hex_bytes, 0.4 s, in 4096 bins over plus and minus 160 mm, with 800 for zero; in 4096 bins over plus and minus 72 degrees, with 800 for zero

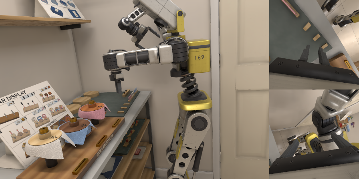R 101 74 1340, 75 64 15, 66 -70 -27, 110. L -137 343 1276, 0 100 -1, 39 -1 -92, 30. Base. Camera 467, -3 26 97, 99 11 0

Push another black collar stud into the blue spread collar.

800800800800800800000800800800800800800BA28008006F0
